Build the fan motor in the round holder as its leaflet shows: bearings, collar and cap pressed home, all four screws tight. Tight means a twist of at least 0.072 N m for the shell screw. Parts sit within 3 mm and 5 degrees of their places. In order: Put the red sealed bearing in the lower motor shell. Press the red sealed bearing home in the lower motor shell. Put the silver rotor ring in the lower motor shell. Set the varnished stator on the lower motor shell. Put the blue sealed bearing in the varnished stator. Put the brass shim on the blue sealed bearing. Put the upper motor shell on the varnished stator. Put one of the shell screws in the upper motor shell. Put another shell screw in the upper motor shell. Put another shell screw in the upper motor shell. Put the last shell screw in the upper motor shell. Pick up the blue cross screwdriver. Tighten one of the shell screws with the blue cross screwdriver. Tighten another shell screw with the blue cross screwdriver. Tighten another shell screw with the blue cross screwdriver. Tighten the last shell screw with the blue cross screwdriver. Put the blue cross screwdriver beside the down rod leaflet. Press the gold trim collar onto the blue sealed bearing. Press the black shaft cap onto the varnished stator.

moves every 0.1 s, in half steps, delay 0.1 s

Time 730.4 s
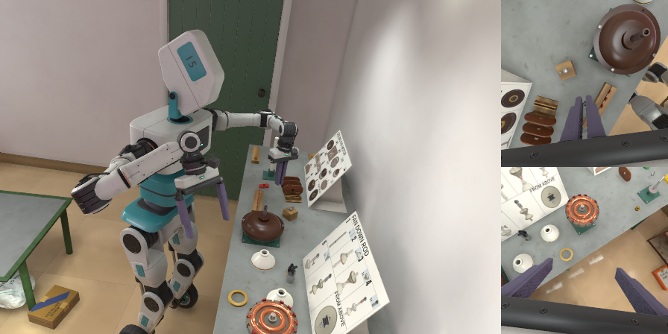C530 R488683469530591472429503430128e407656459 L556721603500600501411500454008e538673676

L502508393499526497500e527482409
L496510392499526497500e520486410
L491514392498528499500
L481522394498528499500
L473526397498526499500
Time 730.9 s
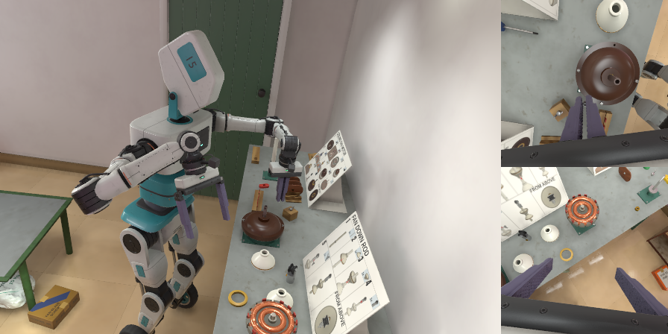C530 R488683469530591472428503430128e407656459 L555723573501600501402501478008e545670649

L464534403498526499500
L457538409497526501500
L452542420499524502500e485516429
L450542428500520500500e482512434
L458534447498516499500
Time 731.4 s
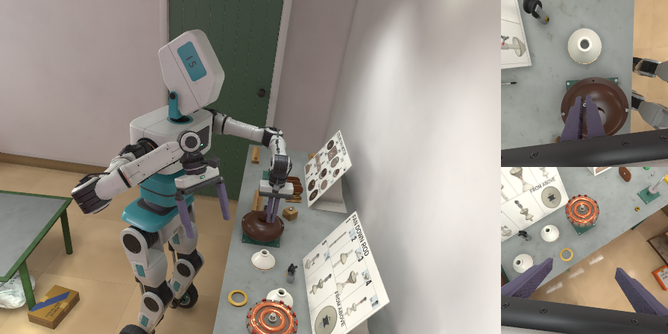C530 R488683469530591472429503430128e407656459 L543733549500600501400500502008e543674625

L471524467497510501500
L485512484
hold
L500500500
hold
L500502500
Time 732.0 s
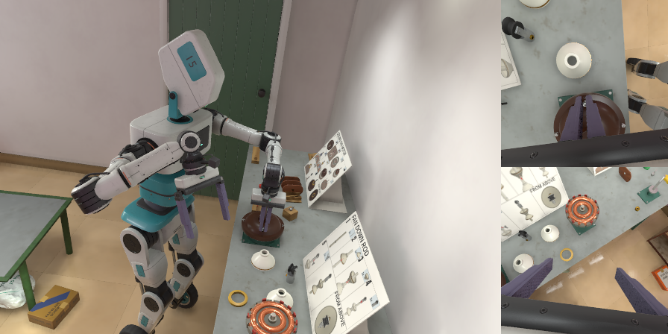C530 R488683469530591473429503430128e407656459 L538738542500600500400500508008e540676617

L500512500
L500524500
L500526500
L500522500
L500520500
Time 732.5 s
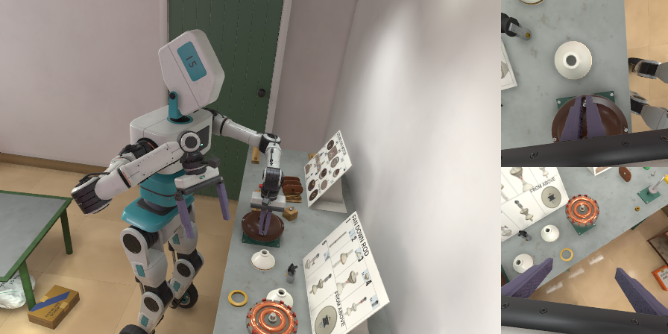C530 R488683469530591473429503430128e407656459 L538742542499600500400500508008e540679617

L500518500
L500516500
L500514500
L500510500
hold
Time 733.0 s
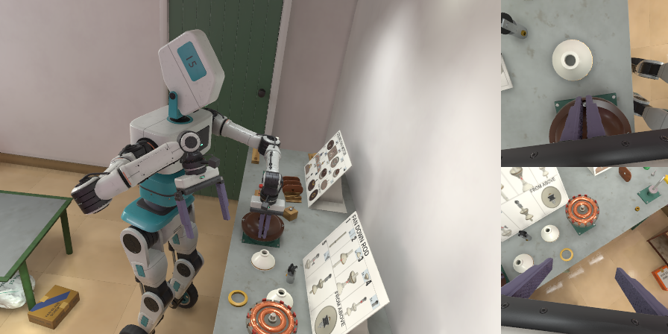C530 R488683469530591473429503430128e407656459 L538746542500600500400500508008e540681617

hold
L500500500
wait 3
L500500500500500500515
L500500500500500500510
hold
hold
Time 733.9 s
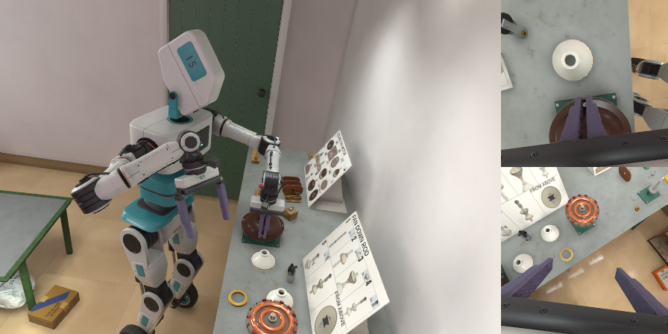C530 R488683469530591473429503430128e407656459 L538746542500600500400500508008e540681617

hold
hold
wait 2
L502480501500494500519
L508460506500486500500
L527444522499468502500
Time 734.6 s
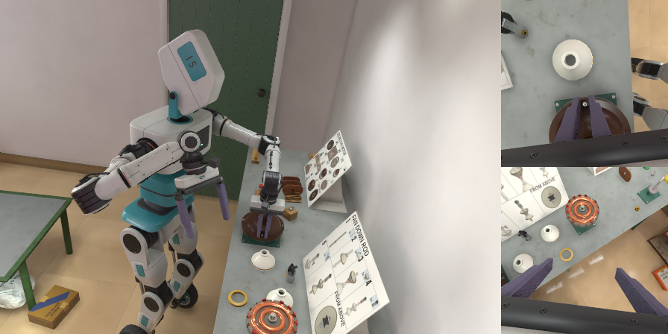C530 R488683469530591473429503430128e407656459 L538745542500600500400500506018e540680617

L547442542500450504500
L560450561499444506500
L564466576499448506500
L561482586497450505500e515494582
L557490591498450504500e509494588
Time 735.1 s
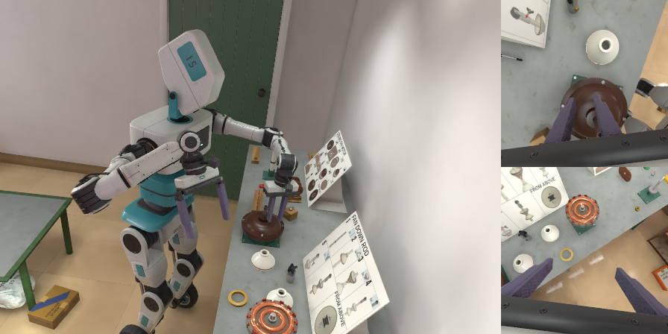C530 R488683469530591473429503430128e407656459 L551732555496600498406496465037e544676630

L553496594498452504500
L550498596498452504500
L547500597498452504500
L545500596498454504500
L545498596498454504500
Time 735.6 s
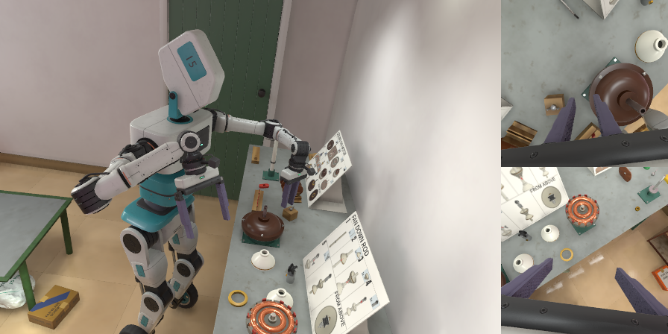C530 R488683469530591473429503430128e407656459 L565730581495600493432492427037e544676655

L544498598498454504500e480492575
L546498599496454503500
L545498596497452501500
L544498594497454501500
L541498588497458501500
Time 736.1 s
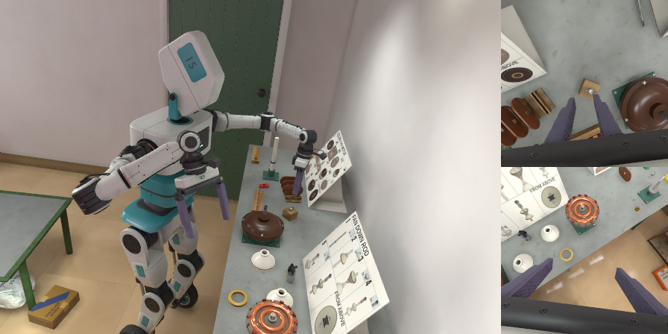C530 R488683469530591473429503430128e408656459 L578730607497599488471487405037e538675676

L530498567497468501500
L521498545500480500500
L511500523500490500500
L504500506500496500500
hold
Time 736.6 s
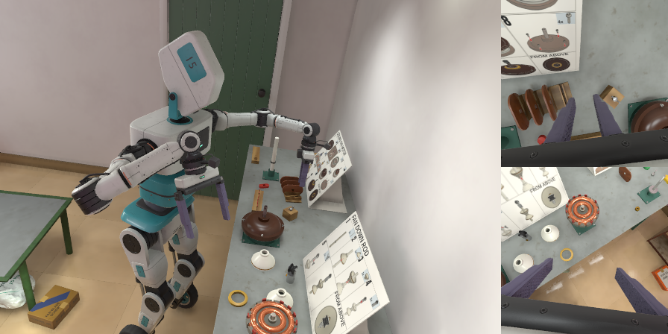C530 R488683469530591473429503430128e408656459 L586729623499599485497485401037e533675685

hold
hold
B500500499
B501500493
B502500482
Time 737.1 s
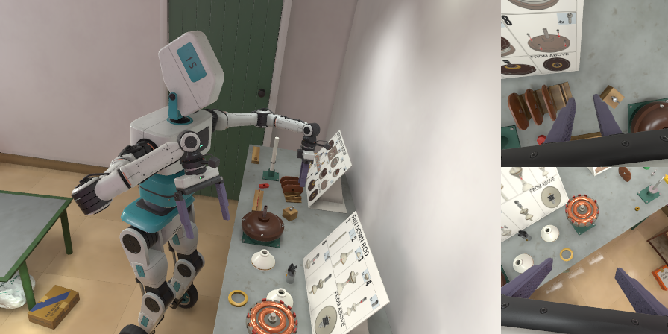C530 R488683469530591472428503430128e407656459 L586729623499599485497485401037e533675685

B504500468
R499500497 L499500497 B505500455
R497500496 B506500444
L499500497 B507499436
B508499431
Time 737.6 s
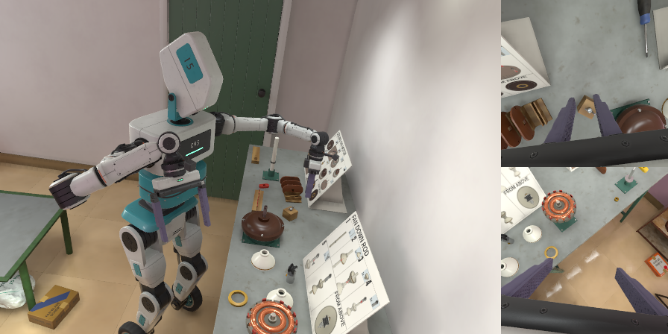C530 R469683460525591468418503442128e391656462 L590729596497599485481485403037e546675669

B508499427
L501500498 B508500426
R499500502 B508500427
B508500431
B507499437
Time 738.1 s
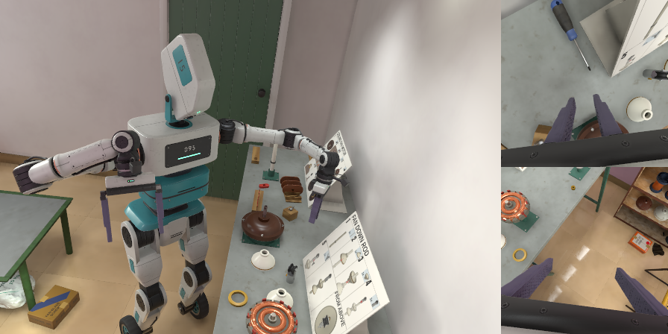C530 R434683452516591462406503467128e360656475 L588729550493599487455485412037e566675632

B506499446
L501500503 B505500457
B504500469
L503500504 B502500482
R503500499 L501500503
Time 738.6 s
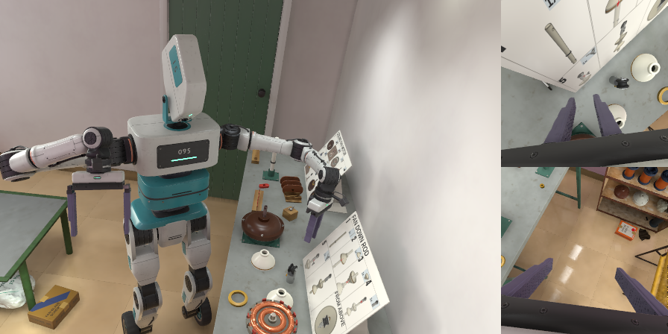C530 R413683452509591460401503483128e341656489 L581729522491599489441485421037e573675604

hold
L501500503
hold
hold
hold
hold
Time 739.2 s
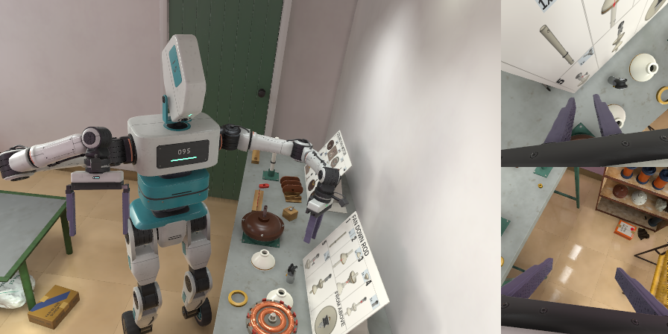C530 R412683452509591460401503484128e341656490 L581729522491599488441485421037e573675603

Re496492503 L512498517500494500500e499492517
L527498537500486500500e501484536
L546496557497478501500e499488559
L558498569497472501500
L571500569497468501500
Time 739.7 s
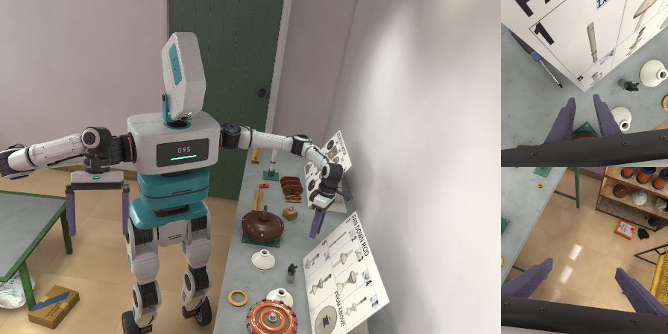C530 R412684452509591460401503484128e340655490 L588728531492599486451484414037e573673610

L585506560497468501500
L596516541497468501500
L600526523497470501500
L596534507498472499500
L585538502499476497500
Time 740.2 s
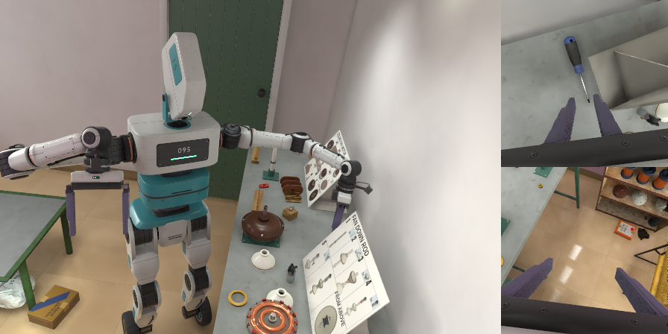C530 R412683452509591460401503484128e340655490 L613733543495598482479481404037e572673617

L563536498501482498500
L541530497501488498500
L520516496
L505506498
hold
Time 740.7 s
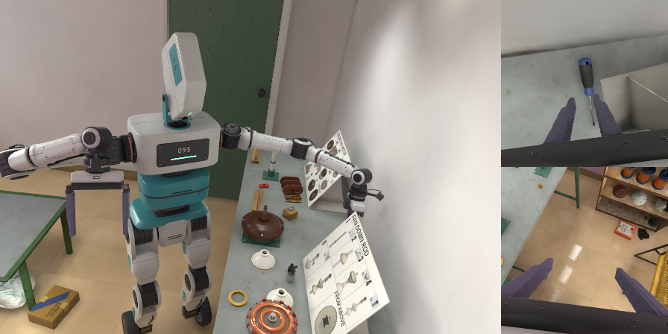C530 R412683452509591460401503484128e340655490 L625740543498598481490481402037e573676608

hold
L500516491
L500534482
L498548475500498500500
L499554478e498512477
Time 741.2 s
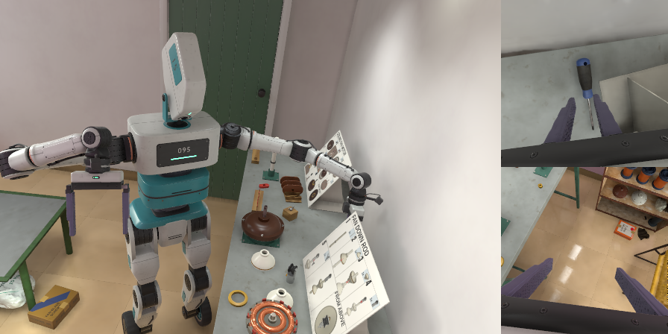C530 R412683452509591460401503484128e340655490 L625745540498598481490481402037e573677607

L500554482
L500548487
L498540490
L500528496
L499514497
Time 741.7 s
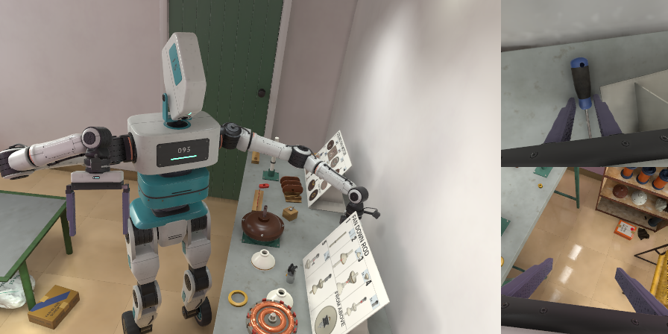C530 R412683452509591460401503484128e340655490 L624758536498598481491481402037e572682601

hold
hold
L502500501500500500463
hold
hold
hold
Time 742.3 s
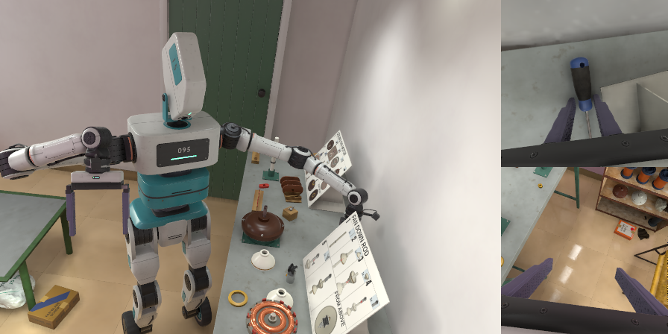C530 R412683452509591460401503484128e340655490 L624759536498598481491481402037e572683600

hold
hold
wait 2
R519500511504496495460 L500478504
R541502526510492489460 L500454513
R561502540514486484460 L501430531
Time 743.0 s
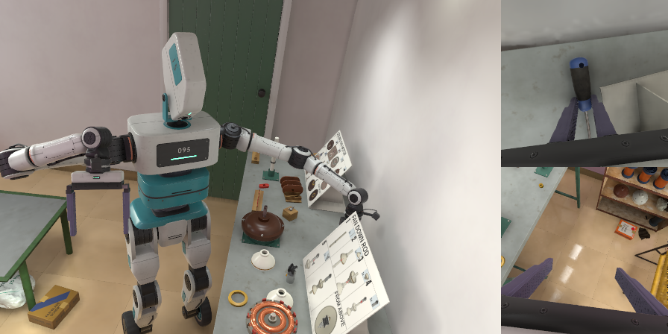C530 R414683453511592462402504483128e340655490 L624757537498598481491481402027e572682601

R577504552518482480460 L495418544498504499500
R588504557521482479461 L468418540500518496500
R591502560522482477500 L438426528502534492500
R591502560524480478500e526494483 L418436519501544489500
R589500560524480478500 L406444516499548488500
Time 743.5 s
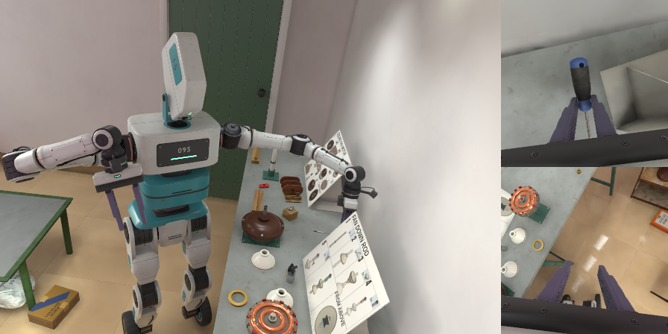C530 R435684466531593480408525471055e347655485 L618737546501598481478482404027e572674618

R588500561524480478500 L400454511495552487500
R588500561524480478500 L396460504495554487500
R588500561525480479500 L395466493493556486500
R588498561525480479500 L394470481492558485500
R583498559525480481500e548512478 L392476471488560488500
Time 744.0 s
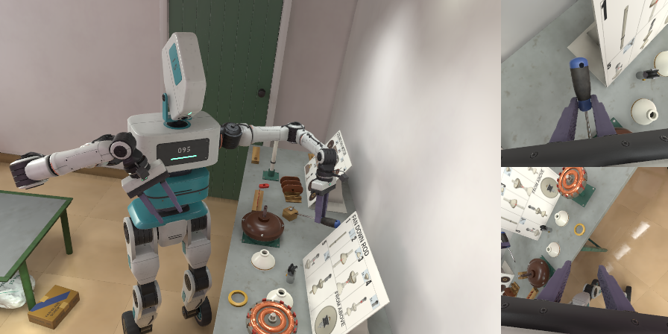C530 R459684483550586508421549463055e357656479 L591724548506597476433486427027e568668636

R576498554523482484500e547512480 L394476463485562489500
R558498541517486488500e538514485 L396478453485560489500
R540500528513490491500e527512490 L394480448485558491500
R520500514e509508495 L395480446483558494500
R505500504 L396480444482558496500
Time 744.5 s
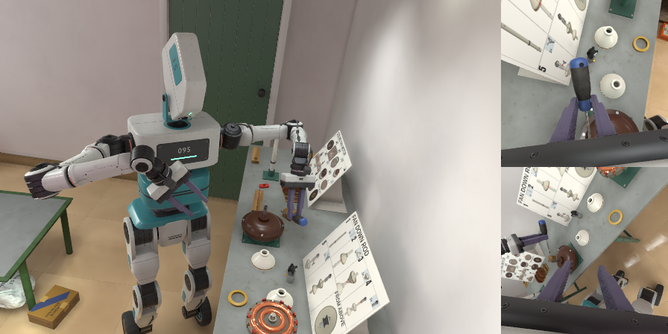C530 R478684496557575532434566463055e368659474 L563718538501593462404490475027e567668637

L396480444482558496500
L395480446481556498500
L397480447480554500500e516506448
L399480448481554502500
L398478450482554505500
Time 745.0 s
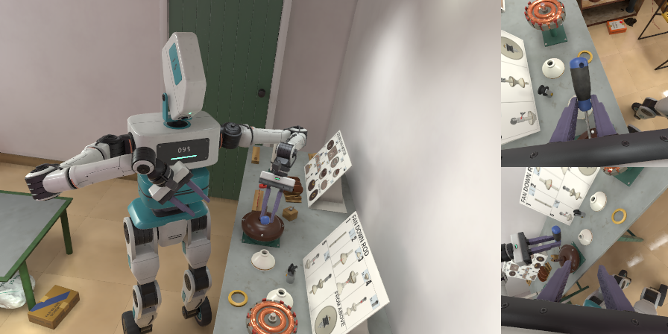C530 R478684496558575532435566463055e369659474 L534713523480586452405494529027e571670625

L399478452483552508500
L402478454483550508500
L406480456483548508500
L409480457485544508500
L418482464489540508500
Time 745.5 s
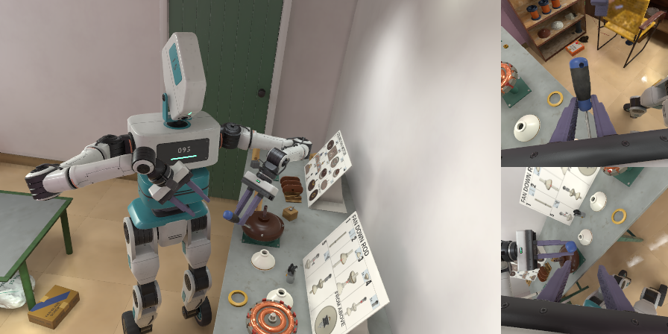C530 R478684496558575532435566463055e369659474 L507707510453576456430498572027e573675604

L438486473492532507500
L458490480493522506500e490504456
L480494491496510503500
hold
hold
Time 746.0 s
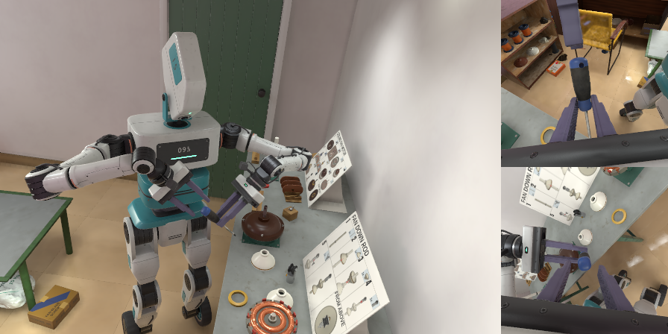C530 R478684496558575532435566463055e368659474 L492704504438571466451500587027e571678589

hold
R511514505497496496500
R523528513494490495500
R534540518489486495500
R537548520487484494500
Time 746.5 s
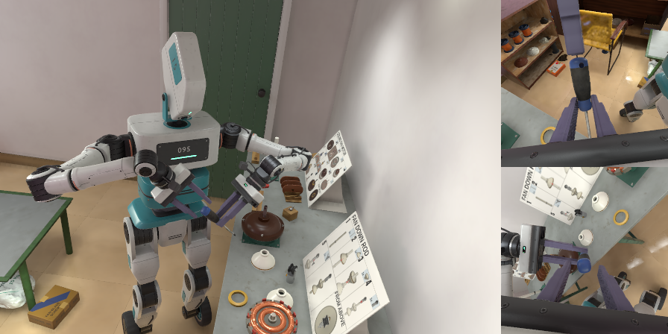C530 R480687497558574533437567460055e370661473 L492704504438571465451500587027e571678589

R533544520490486493500
R525534516492490494500
R519526511
R515520509
R509510504
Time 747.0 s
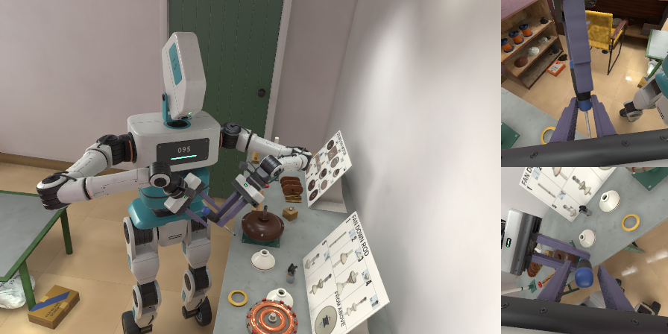C530 R489697502558574533446566448055e377665471 L492704504438571465451500587027e571678589

hold
R500500500
R500500500500500500460
R500500500500500500460
R500500500500500500460
hold
R500500500500500500460
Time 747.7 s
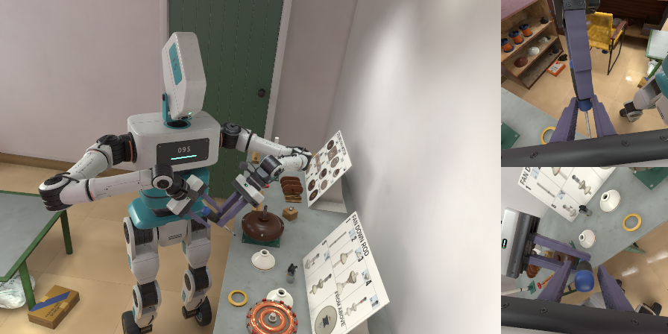C530 R490699503558574533445566448044e378666471 L492704504438571465451500587027e571678589

R500500500500500500471
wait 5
L499500502500500500528
hold
hold
L500500500
hold
hold
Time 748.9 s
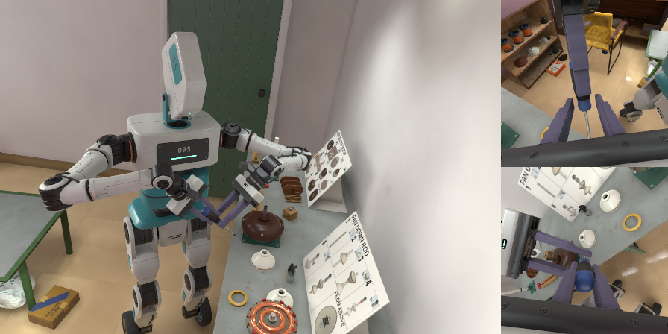C530 R490699503558574533445566448029e378666471 L492704504438571465451500587054e571678589

L505494503
L517480510
L535464519
L551452528
L564452537
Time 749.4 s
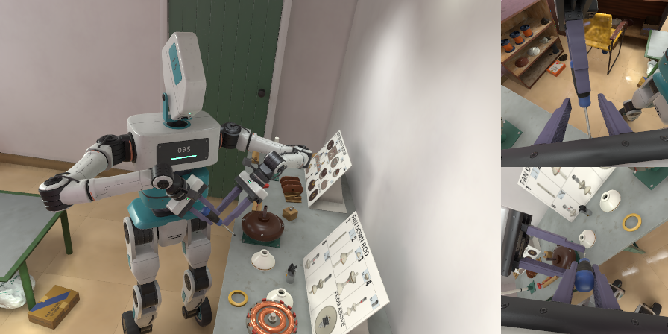C530 R490699503558574533445566448029e378666471 L496700506438571465451500587055e571677592

L576468545
L580482546
L579490544
L566494538
L547496527
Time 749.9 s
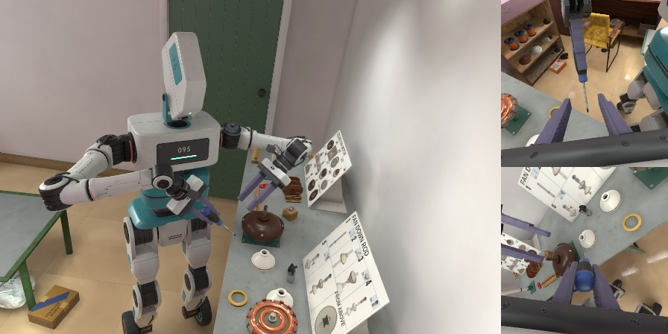C530 R490699503558574533445566448029e378666471 L516692517438571465451500587055e573674608

L526498515
L511500505
hold
hold
R500486500 L511500505502500492500
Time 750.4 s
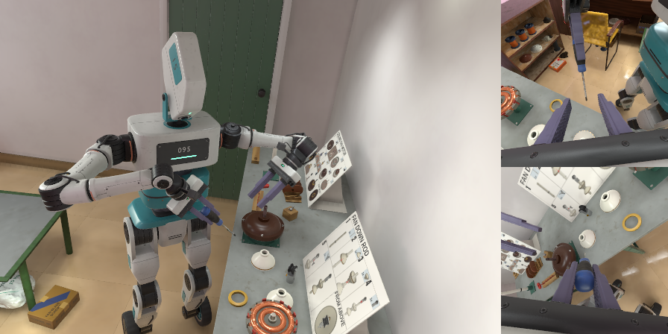C530 R490699503558574533445566448029e378666471 L523691521438571465451500587055e573673613

R500472500 L524498509501498483500
R500458500 L538494513503496475500e502476505
R500452500e506472501 L549494518505494467500e503476504
R500460500 L556492522504494464500e501480503
R500472500 L558492523504494462500
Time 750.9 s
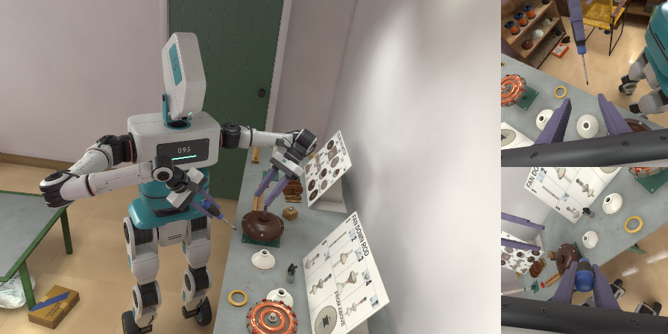C530 R490691503558575533445566448029e379662471 L531690524453581465449507586055e573669614

R500484500 L559492521504494462500
L557492520504494462500
L558490523504494462500
L558488523504494462500
L558488523504494462500
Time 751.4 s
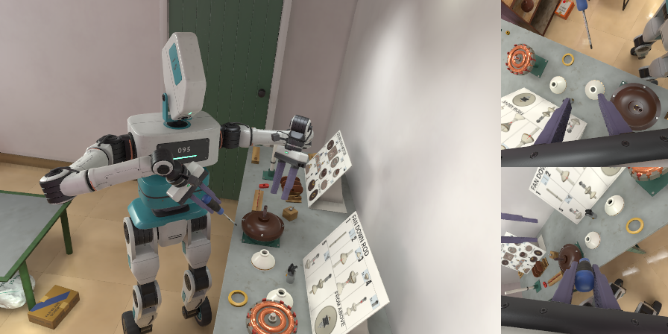C530 R490687503558574533445566448029e380660471 L547688530486593467450522583055e573665614

L559488521504494462500
L557488520504494462500
L552488520503494466500e498486510
L539490516504496473500e499484513
L527492513502496481500e498490508
